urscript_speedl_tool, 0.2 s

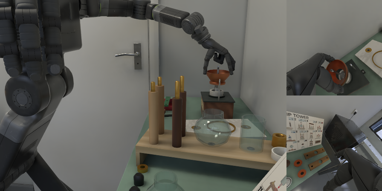R -110 28 279, 0 100 0, 36 0 -93, 96, tips 15 -12 123, 21 106 124, 4 106 125, -13 107 122, -28 104 102. L 302 178 1002, 0 100 -2, -99 0 16, 88, tips 15 2 125, 24 -101 126, 6 -101 126, -10 -42 56, -22 -42 51. Base. Camera 377, -1 26 96, 100 3 0

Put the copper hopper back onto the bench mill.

speedl(in_tool([0.000, 0.000, 0.000, 0.00, 0.00, 0.00]), a=5) # right
rq_move(0) # right
set_thumb([0.000, 0.000, 0.000]) # right
set_index([0.000, 0.000, 0.000]) # right
set_middle([0.000, 0.000, 0.000]) # right
set_ring([0.000, 0.000, 0.000]) # right
set_little([0.000, 0.000, 0.000]) # right
speedl(in_tool([0.000, -0.001, 0.074, 0.00, 0.00, 0.00]), a=5) # left
rq_move(60) # left
set_thumb([0.000, 0.000, 0.000]) # left
set_index([0.000, 0.000, 0.000]) # left
set_middle([0.000, 0.000, 0.000]) # left
set_ring([0.000, 0.000, 0.000]) # left
set_little([0.000, 0.000, 0.000]) # left
set_base([0.000, 0.000, 0.00])
